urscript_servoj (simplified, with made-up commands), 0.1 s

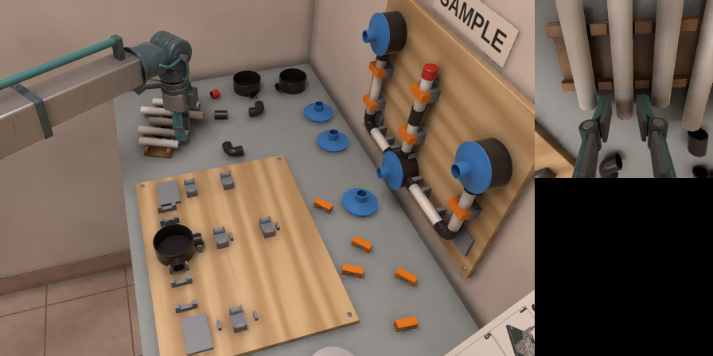R joints -35 85 187 197 0 -85 59, 742 478 886, 0 0 -100, 41 91 0, 28. Torso joints 696. Base. Camera 682 -455 1662, 20 66 -72, 96 -28 1
servoj([-0.6042, 1.4846, 0.187, 0.197, 0.0001, -1.4837, 1.0222])
rq_move(180)
set_torso([0.696])
set_base([0.000, 0.000, 0.0000])

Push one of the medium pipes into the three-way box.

servoj([-0.6041, 1.4799, 0.187, 0.197, 0.0000, -1.4778, 1.0222])
set_base([0.000, 0.000, -0.0002])
